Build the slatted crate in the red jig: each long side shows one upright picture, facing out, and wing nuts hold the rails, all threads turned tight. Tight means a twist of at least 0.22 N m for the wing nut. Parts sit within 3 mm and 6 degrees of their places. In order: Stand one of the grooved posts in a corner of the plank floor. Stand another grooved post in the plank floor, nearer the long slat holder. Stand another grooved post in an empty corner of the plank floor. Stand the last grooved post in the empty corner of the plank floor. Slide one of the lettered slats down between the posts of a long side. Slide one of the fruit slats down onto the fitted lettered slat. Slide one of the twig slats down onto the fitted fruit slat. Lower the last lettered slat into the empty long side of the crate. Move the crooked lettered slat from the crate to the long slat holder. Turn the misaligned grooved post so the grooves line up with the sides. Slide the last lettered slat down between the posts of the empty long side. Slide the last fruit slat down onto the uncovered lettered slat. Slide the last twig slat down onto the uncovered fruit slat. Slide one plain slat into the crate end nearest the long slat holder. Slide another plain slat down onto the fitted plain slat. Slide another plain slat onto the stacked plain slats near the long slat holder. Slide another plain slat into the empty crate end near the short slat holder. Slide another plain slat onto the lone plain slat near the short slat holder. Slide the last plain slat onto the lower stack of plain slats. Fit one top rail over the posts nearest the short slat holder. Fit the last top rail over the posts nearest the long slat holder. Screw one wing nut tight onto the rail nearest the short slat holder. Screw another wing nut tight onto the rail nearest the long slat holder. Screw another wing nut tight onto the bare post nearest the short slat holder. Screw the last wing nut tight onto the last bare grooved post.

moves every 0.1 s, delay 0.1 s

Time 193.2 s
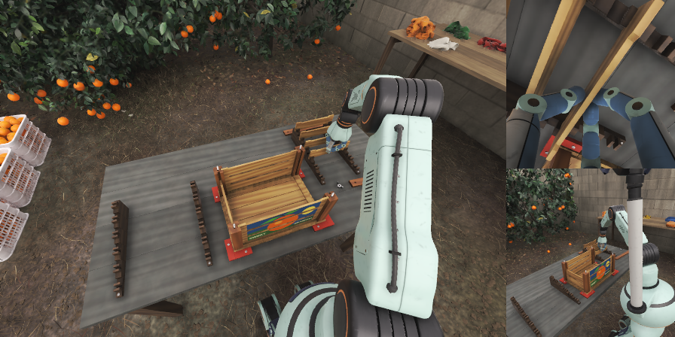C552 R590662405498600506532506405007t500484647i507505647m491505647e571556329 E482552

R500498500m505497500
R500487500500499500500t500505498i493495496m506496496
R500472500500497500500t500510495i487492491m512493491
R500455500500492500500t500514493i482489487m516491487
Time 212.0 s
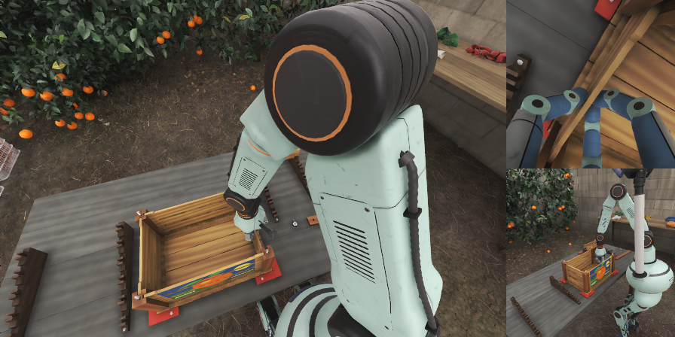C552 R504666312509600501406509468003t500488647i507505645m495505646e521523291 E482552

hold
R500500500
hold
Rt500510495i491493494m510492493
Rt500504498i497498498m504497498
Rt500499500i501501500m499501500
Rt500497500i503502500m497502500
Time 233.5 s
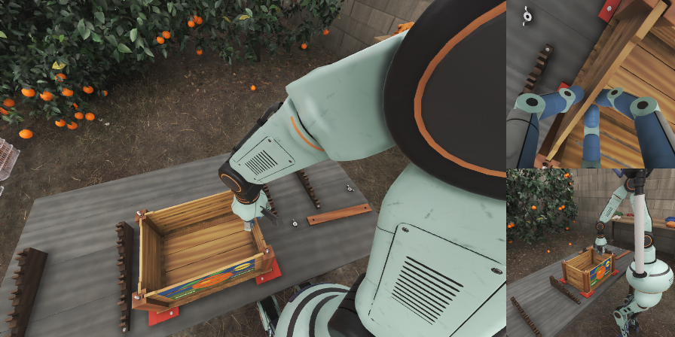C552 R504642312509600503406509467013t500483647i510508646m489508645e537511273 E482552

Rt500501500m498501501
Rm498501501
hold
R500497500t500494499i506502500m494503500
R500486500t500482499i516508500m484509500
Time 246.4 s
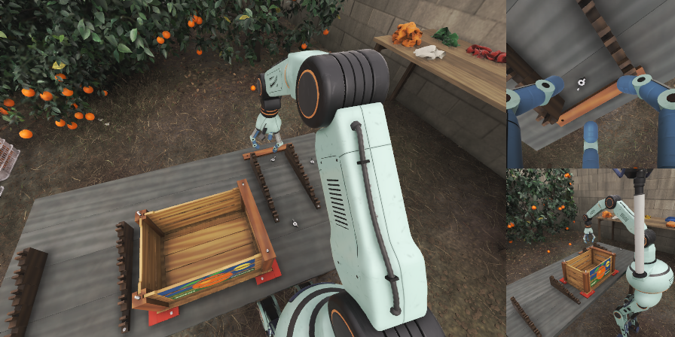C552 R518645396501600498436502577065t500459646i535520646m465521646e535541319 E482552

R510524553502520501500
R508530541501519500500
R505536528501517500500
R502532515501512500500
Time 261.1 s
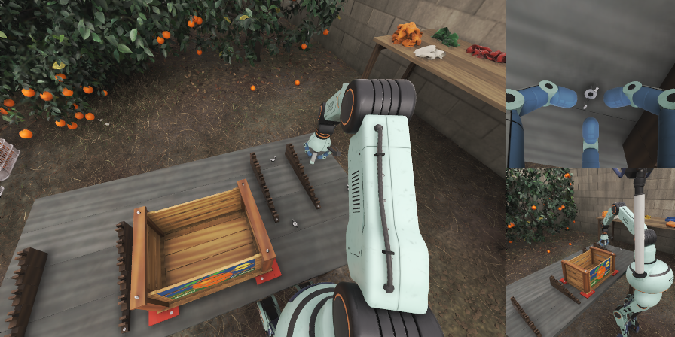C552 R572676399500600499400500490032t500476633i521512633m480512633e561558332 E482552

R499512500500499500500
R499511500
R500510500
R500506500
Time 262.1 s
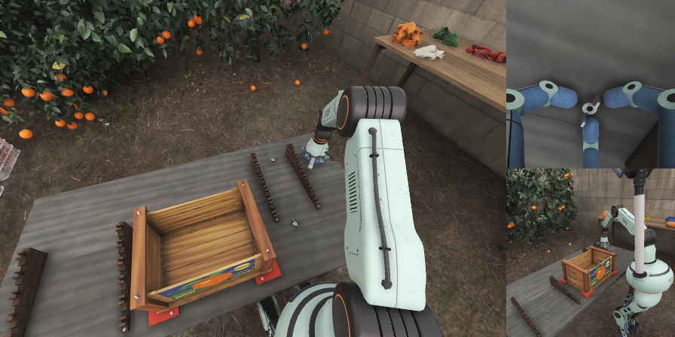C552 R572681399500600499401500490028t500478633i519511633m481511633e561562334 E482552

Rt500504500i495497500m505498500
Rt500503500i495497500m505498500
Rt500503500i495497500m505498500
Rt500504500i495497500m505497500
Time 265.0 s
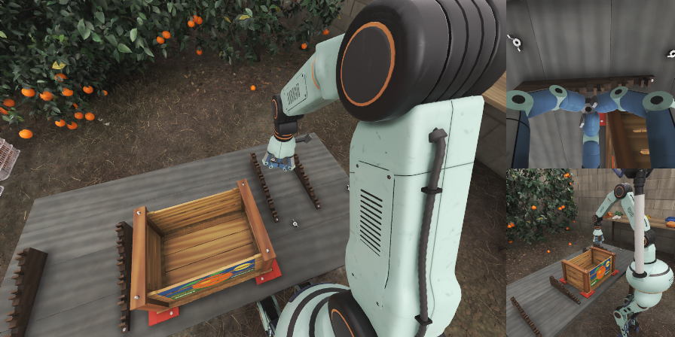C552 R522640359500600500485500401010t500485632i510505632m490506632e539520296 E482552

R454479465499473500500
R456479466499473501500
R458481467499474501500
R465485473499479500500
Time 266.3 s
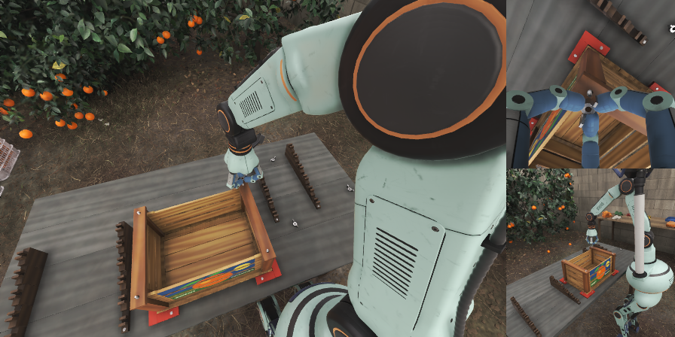C552 R495630338500600499539499408010t500485632i510505632m490506632e534514282 E482552

R501509500
R500507500501500500500
R500506500
R500505500
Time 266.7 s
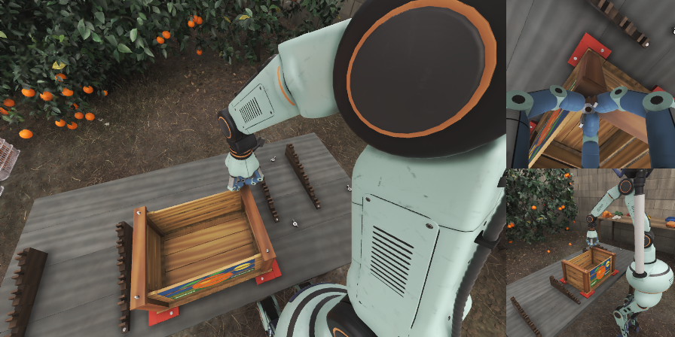C552 R496634338500600501540501408010t500485632i510505632m490506632e534515283 E482552

hold
hold
hold
R500500500500523500500
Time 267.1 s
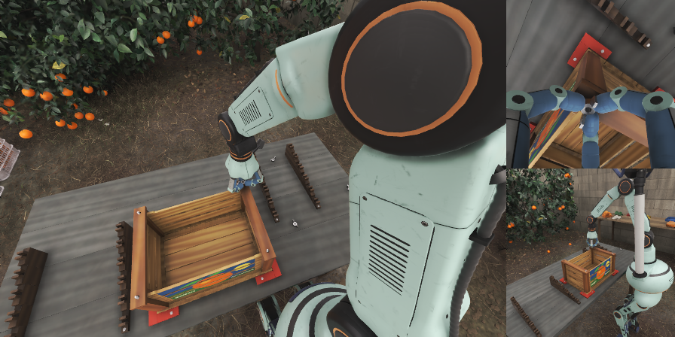C552 R496635338500600501540501408010t500485632i510505632m489506632e533515284 E482552

R499500500500547500500
R499500500500555500500
R499500500500556500500t500506496i495496497m505494496
R499500500500556500500
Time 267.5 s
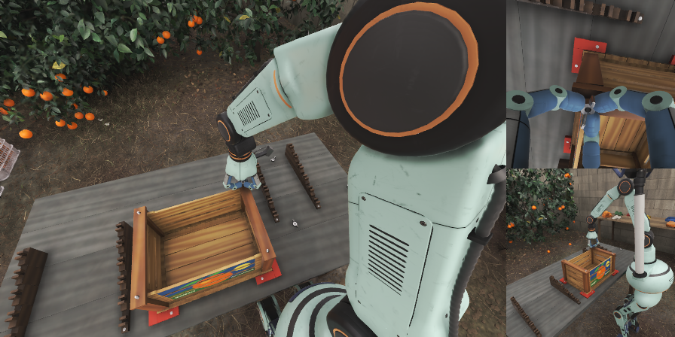C552 R495635338501600501486501401010t500485632i510505632m490507632e533515284 E482552

R499500501500556500500
R499500501500556500500
R499500501500556501500
R500500501500556501500
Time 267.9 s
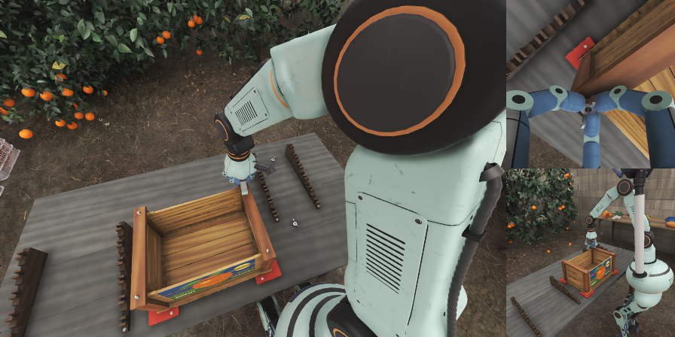C552 R495635338503600500417502445010t500485632i510504632m490507632e532516285 E482552

R500500501500556500500i494498496
R500500501500556500500
R500500501500556500500
R500500501500556500500m504493496
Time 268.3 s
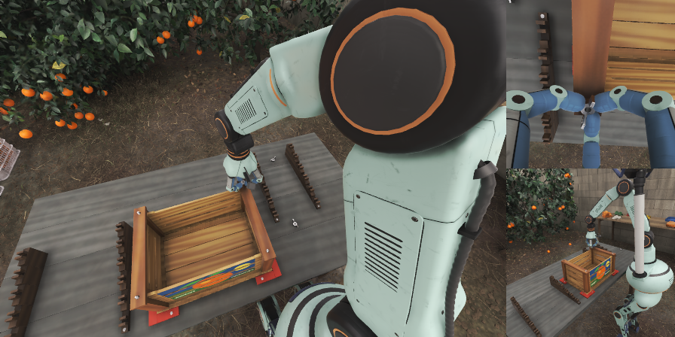C552 R495635338502600499406502535010t500485632i510505632m490507632e532516285 E482552

R500500501500556500500
R501500501500557501500
R501500500500556501500
R501500500500556500500
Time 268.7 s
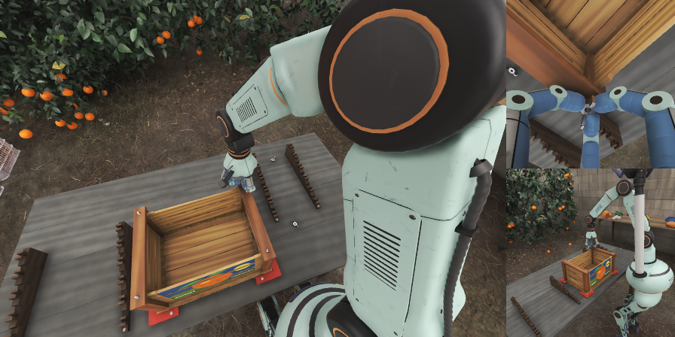C552 R495635339500600498464502593010t500485632i510505632m490507632e533516286 E482552

R501500500500556500500
R501500500500557500500
R501500500500557501500
R501500500500556501500
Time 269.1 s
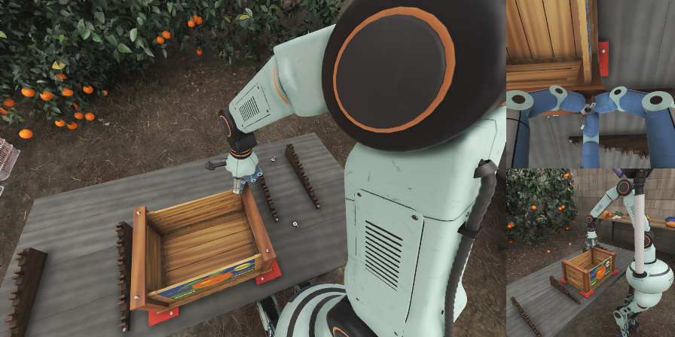C552 R495635339499600498546502589010t500485632i510505632m489507632e533516285 E482552

R501500499500556500500
R500500499500557500500
R500500499500557500500
R500500499500556500500
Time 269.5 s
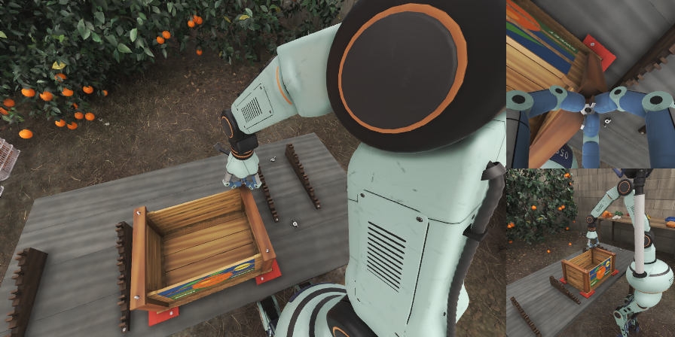C552 R496635338498600499597502525010t500485632i510505632m489507632e534515284 E482552

R500500499500556500500
R500500499500556500500
R499500499500553500500
R499500500500532500500
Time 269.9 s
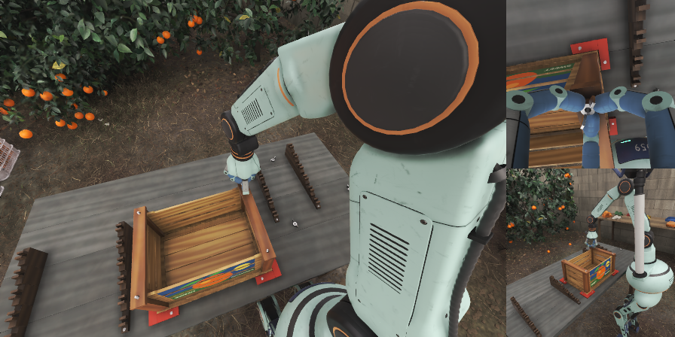C552 R496635338499600501588502453010t500485632i510505632m489507632e534515284 E482552

R500500500500511500500
hold
Rt500505497i496499498m503493497
Rt500503498i498499499m502496498
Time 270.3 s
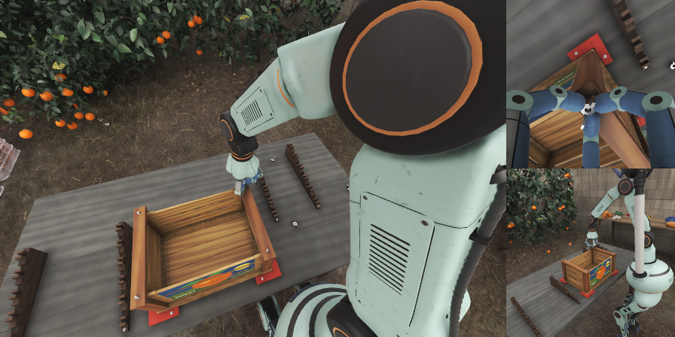C552 R496635338499600501571502430010t500485632i510505632m489507632e534515284 E482552

R498499501499500499500t500501499i499500499m501499499
R497499501498500499500t500499500i501500500m499501500
R498499501t500497500i502501500m497501500
Rt500495500i504502499m495501500
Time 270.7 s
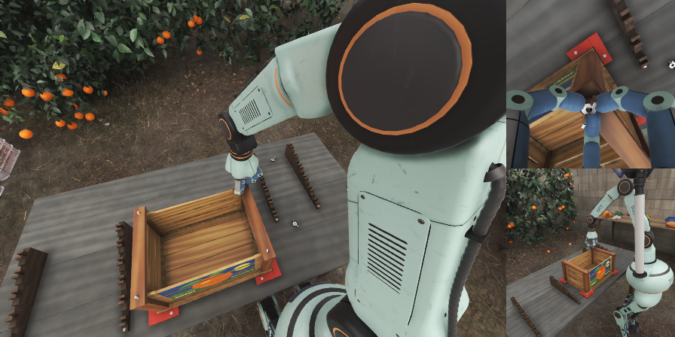C552 R495635338500600499571500430013t500484632i511507633m489509632e533515285 E482552

Rt500489500i513507499m487505499
R499500500500497500500t500491500i513507499m486505499
R500500500500477499500i509505500m486505499
R500500500500456499500i503502501m495502501
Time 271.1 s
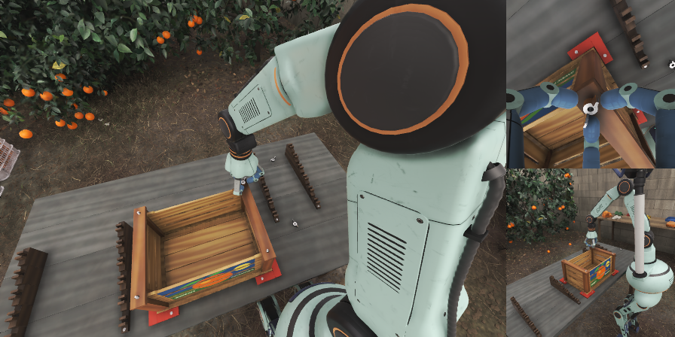C552 R495635338500600499573500431032t500475632i520511632m480512632e533515285 E482552

R500500500500447500500m501500501
R500500500500445500500t500500501
R500500500500445500500
R500500500500444500500
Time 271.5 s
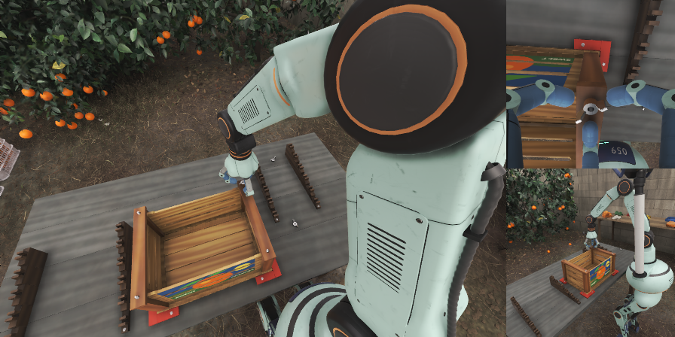C552 R495635338501600500600499497039t500473632i524513633m476514632e533515285 E482552

R500500500500445500500
R500500500500445500500
R500500500499444500500
R500500500500444500500
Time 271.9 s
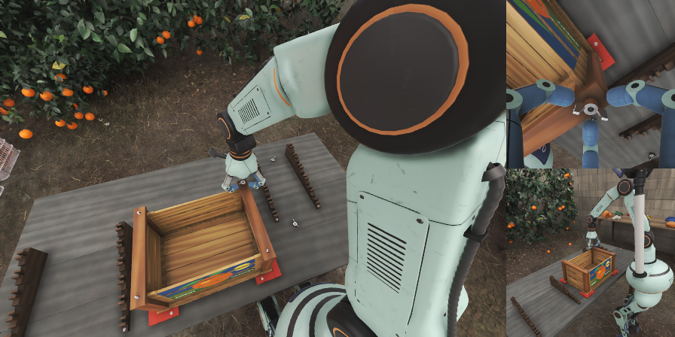C552 R495635338500600500562500579038t500473633i523513633m477514632e533515285 E482552

R500500500500445500500
R500500500500445500500
R500500500500445500500
R500500500500445499500
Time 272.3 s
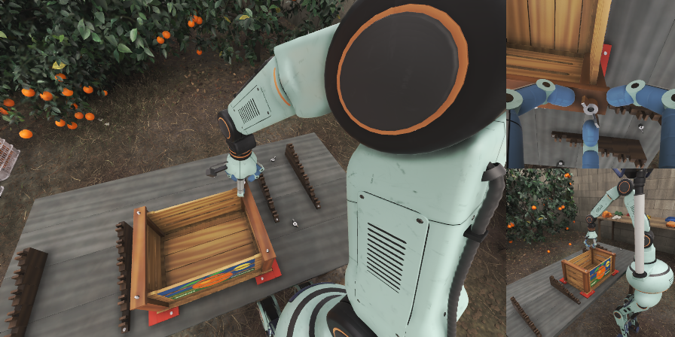C552 R495635338500600500484500599038t500473633i523513633m477514632e533515285 E482552

R500500500500445499500
R500500500500444500500
R500500500500445500500
R500500500500445500500
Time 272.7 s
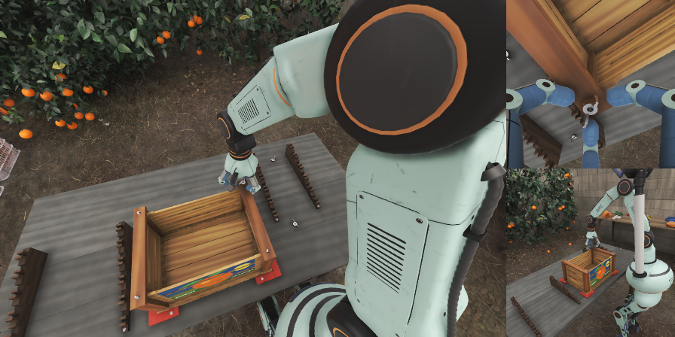C552 R495635338500600500422500563038t500473633i523513633m477514632e533515284 E482552

R500500500500444500500
R500500500500445500500
R500500500500445499500
R500500500500445499500
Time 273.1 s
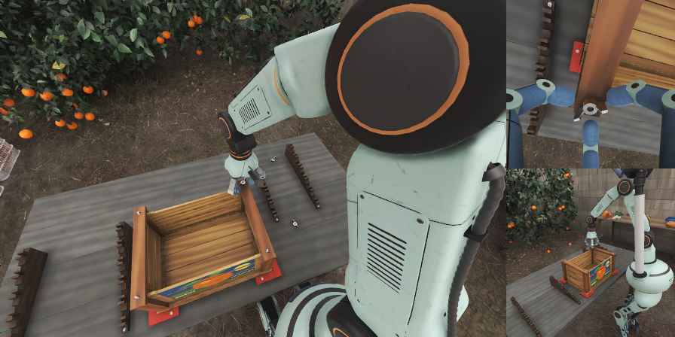C552 R495635338500600500401500485038t500473633i523513633m477514632e533515284 E482552

R500500500500444500500
R500500500500444500500
R500500500500445500500
R500500500500449500500
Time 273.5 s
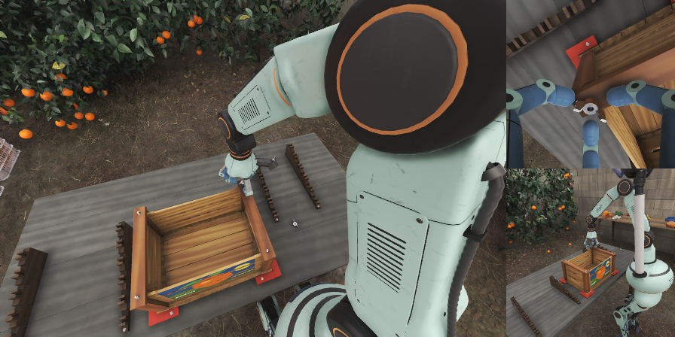C552 R495635338500600499453500412038t500473633i523513633m477514632e533515285 E482552

R500500500500468500500
R500500500500488500500
hold
hold
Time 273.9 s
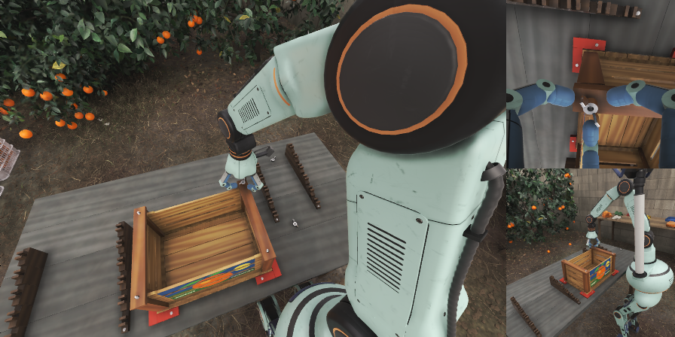C552 R495635338500600499491499400038t500473633i523513633m477514632e533515285 E482552

Rt500505500i495498500m504498500
R500500500500501500500
Ri495497500m504498500
R500500500500501500500t500503500i495497500m504497500
Rt500503500i495497500m504497500
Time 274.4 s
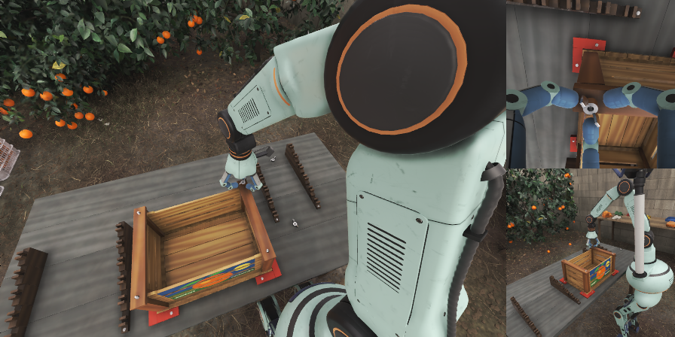C552 R495635338500600499490499401028t500478633i519511633m480512632e533515285 E482552

Rt500503499m504497500
Rt500504499i495497499m504498500
R500500500500504500500t500504500i495497500m504498500
R500500500500523500500m504498500
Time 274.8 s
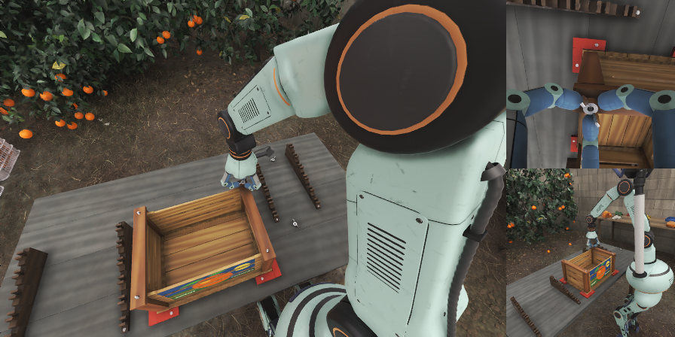C552 R495635338500600499488499401018t500482632i513508633m485509633e533515285 E482552

R500500500500543500500t500504500i500499500m504498500
R500500500500553500500t500505500i500500499m504498500
R500500500500555500500m501500500
R500501499500555500500t500506499
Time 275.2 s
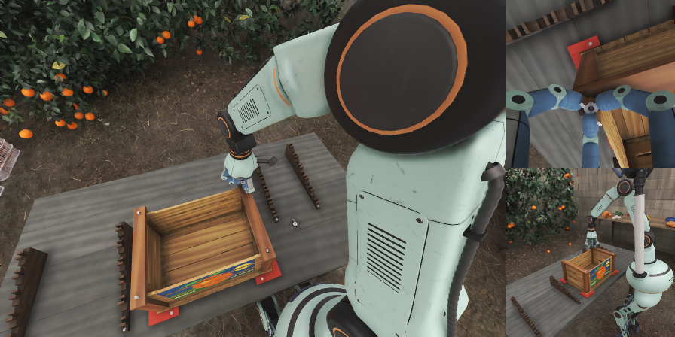C552 R495635338500600499431500427014t500485634i513508633m488507633e533515284 E482552

R500501499500555500500t500506499
R500500499500555500500t500506499
R500500499500555500500t500506499
R499501499500556500500t500505496i494496496m506497496
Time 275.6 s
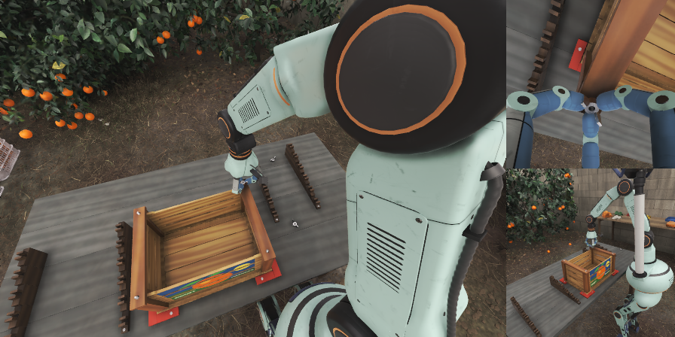C552 R495635338500600499400500490013t500487634i513508633m488507633e533515284 E482552

R499501499500555501500t500512490i484490488m516491488
R498500500500555501500t500518483i477486478m523486478
R498500500500556500500t500520483i476485476m524486476
R499499500500555500500
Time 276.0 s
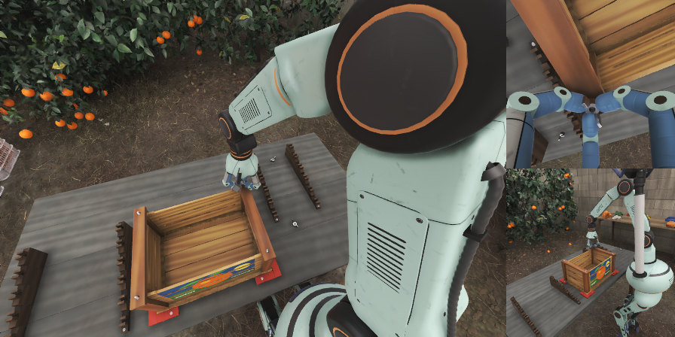C552 R495635338500600499426501567009t500489633i512507632m489506632e533515285 E482552

R499499500500555500500i476486477m524487477
R499499501500555500500
R499499501500555500500
R499499501501555500500
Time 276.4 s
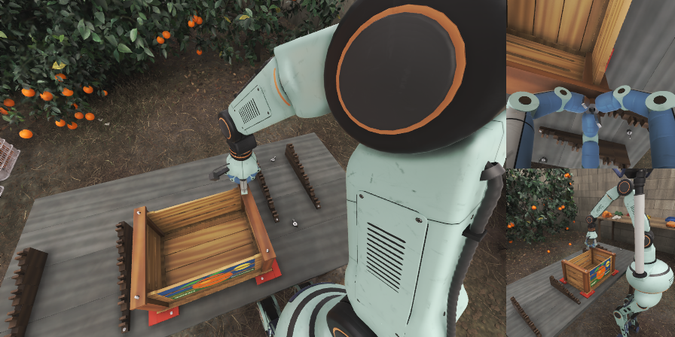C552 R495635338500600499509501600009t500489633i512507632m489506632e533516285 E482552

R499499501501556500500
R499499501500555500500
R500499501500556500500
R500499501500556500500
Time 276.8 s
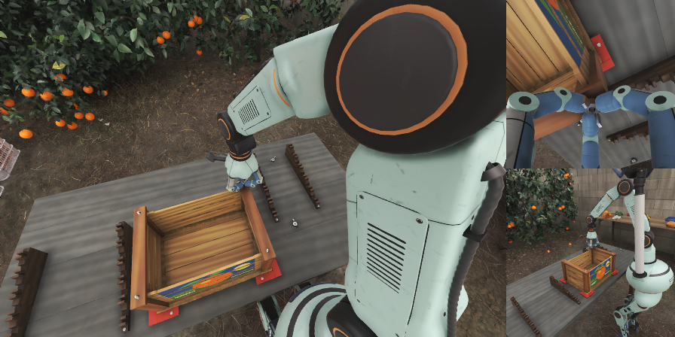C552 R495635338500600500573500569009t500489633i512507632m489506632e533515285 E482552

R500499501500555501500
R501499501500555501500
R501499501500555500500
R501499501500555500500
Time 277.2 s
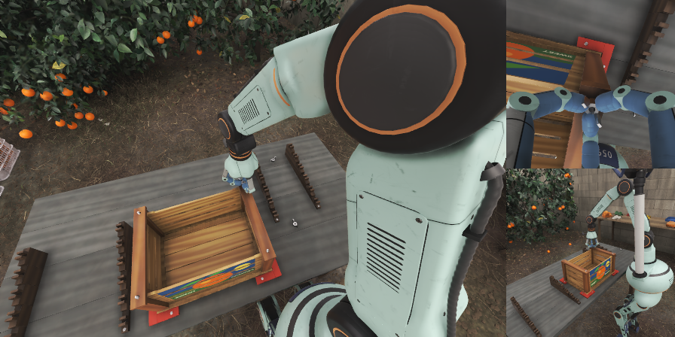C552 R495635338500600499598500482009t500489633i512507632m489506632e533515285 E482552

R501499501500552500500
R501499500500533500500
hold
hold
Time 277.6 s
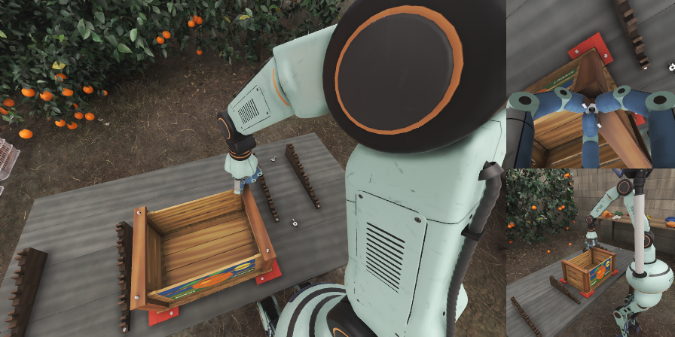C552 R495635338500600499571500430009t500489633i512507632m489506632e533516285 E482552

hold
Rt500510493i486492490m514493490
Rt500501500i499500500m501500500
Rt500498500i502501500m498501500
Rt500496500i504502500m496502500
Rt500489499i509505499m491505499
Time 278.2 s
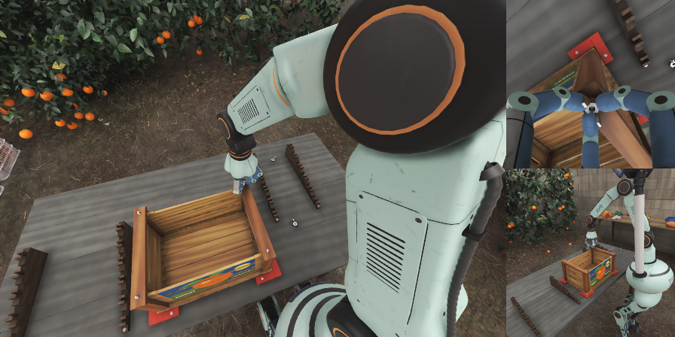C552 R495635338500600500571500430013t500487634i514508633m488507633e533515285 E482552

Rt500484498i512507499m487508499
Rt500484498i508504500m490507500
Rt500494500i503502501m495503501
Rt500500501
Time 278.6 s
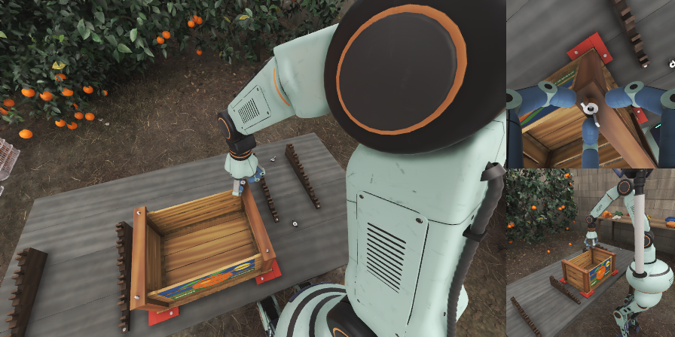C552 R495635338500600499571500430037t500473632i523514632m478513632e533515285 E482552

Rt500503500
Rt500502500m501500500
hold
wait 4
R500500500500488500500
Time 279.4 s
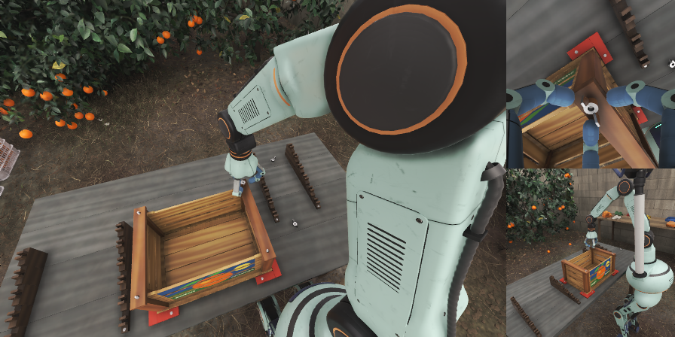C552 R495635338500600499571500430038t500473633i523514633m477514633e533515285 E482552

R500500500500467500500
R500500500500452500500
R500500500500446500500
R500500500500445500500
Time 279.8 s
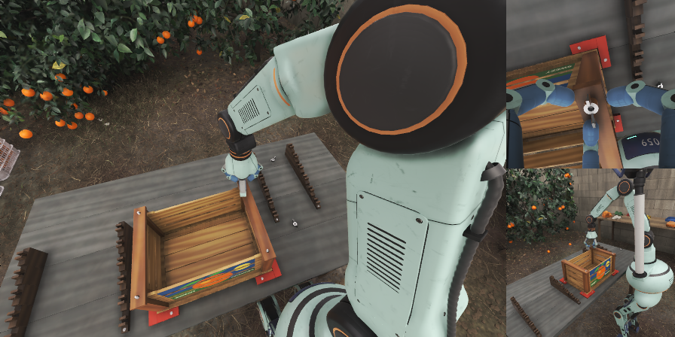C552 R495635338500600499597500475038t500473633i523514633m477514633e533515285 E482552

R500500500500445500500
R500500500500446500500
R500500500500446500500
R500500500500446500500
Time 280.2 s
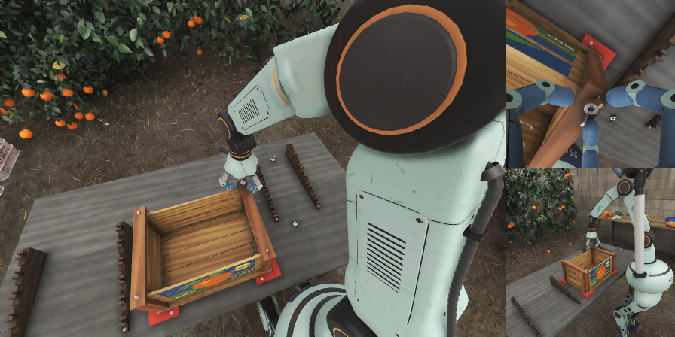C552 R495635338500600499589500545038t500473633i523514633m477514633e533515285 E482552

R500500500500446500500
R500500500500446500500
R500500500500445500500
R500500500500445500500
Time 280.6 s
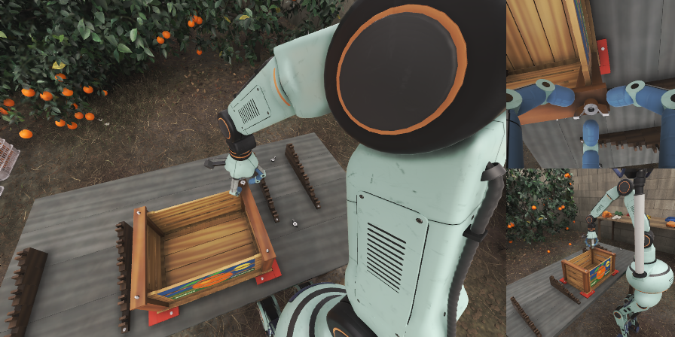C552 R495635338500600499529501596038t500473633i523514633m477514633e533515285 E482552

R500500501500446500500
R500500501500446500500
R500500500500445499500
R500500499500445499500
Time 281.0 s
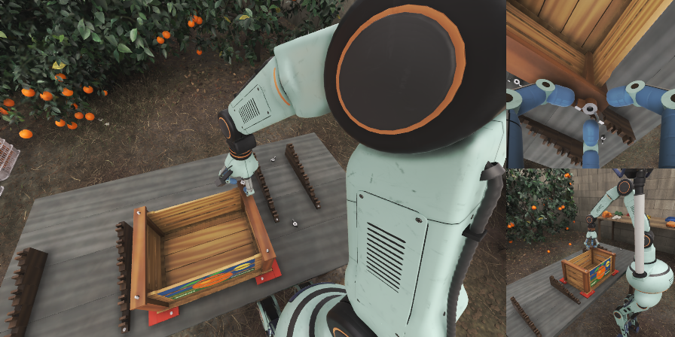C552 R495635338500600499450500587038t500473633i523514633m477514633e533515285 E482552

R500500500500445500500
R500500500500446500500
R500500500500446500500
R500500500500446500500
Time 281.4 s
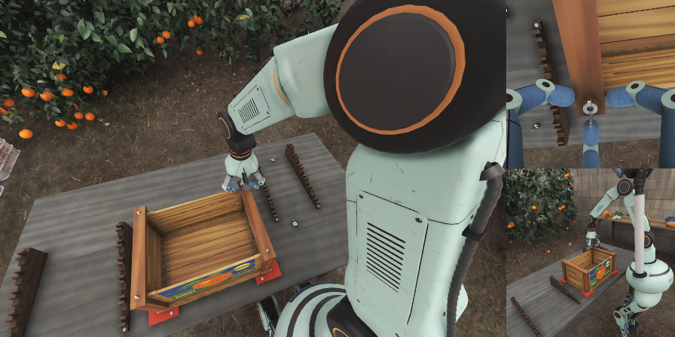C552 R495635338500600499402500522038t500473633i523514633m477514633e533515285 E482552

R500500500500446500500
R500500500500445500500
R500500500500446500500
R500500500500445500500
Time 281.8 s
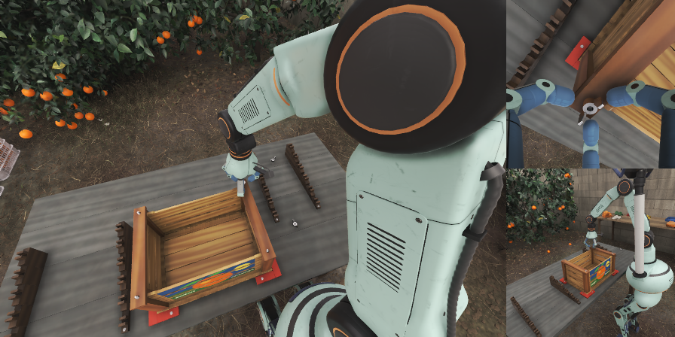C552 R495635338500600499417500444038t500473633i523514633m477514633e533515285 E482552

R500500500500446500500
R500500500501458500500
R500500500501479500500
hold
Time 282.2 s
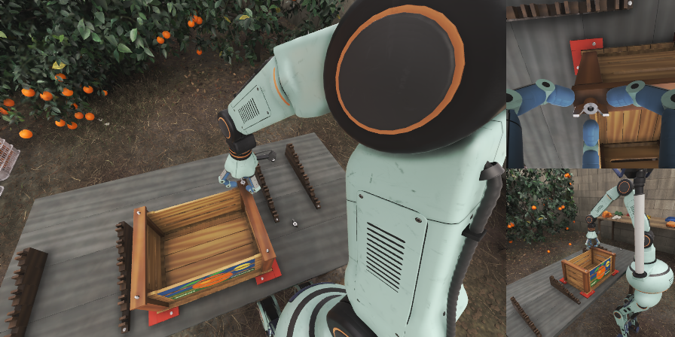C552 R495635338500600499477499403038t500473633i523514633m477514633e533515285 E482552

hold
R500500500500503500500t500505500i495497500m504497500
R500500500499504500500
R500500500499505500500m504497500
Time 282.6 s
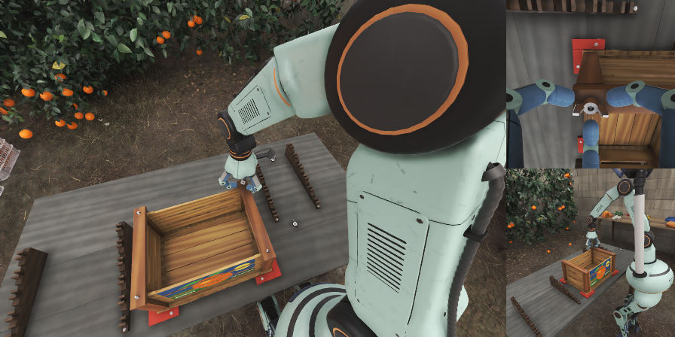C552 R495635338500600500480500402036t500474633i522513633m478513633e533515284 E482552

R500500500500505500500t500503500i495497500m504497500
Rt500503500i495497500m504498500
Rt500503500m505498500
Rt500504500i499499499m505498500
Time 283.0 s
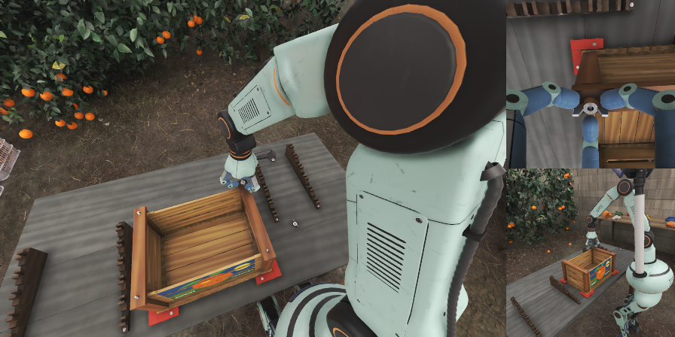C552 R495635338500600499475499403023t500480633i516509633m483510633e533515285 E482552

R500500501500504500500t500504500i500500499m505497500
R500500500500524500500t500504500m504497500
R500501500500546500500t500504500m504497500
R500500500500556500500t500505500m500500499
